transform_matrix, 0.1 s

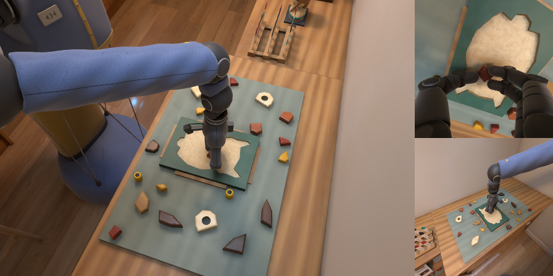R 759 -120 52, 0 -1 -100, -52 85 0, 17, tips 0 -21 159, 15 18 161, -15 18 160. Base. Camera 980 -577 893, -26 49 -83, 88 47 0
matrix: -0.854 -0.521 -0.004 0.759 -0.521 0.854 -0.007 -0.120 0.008 -0.004 -1.000 0.052; gripper: 0.017; thumb: 0.000 -0.021 0.159; index: 0.015 0.018 0.161; middle: -0.015 0.018 0.160
base: 0.000 0.000 0.000

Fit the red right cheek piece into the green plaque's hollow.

matrix: -0.853 -0.521 -0.002 0.759 -0.521 0.853 -0.004 -0.118 0.004 -0.002 -1.000 0.051; gripper: 0.002; thumb: 0.000 -0.014 0.155; index: 0.015 0.011 0.157; middle: -0.015 0.012 0.157
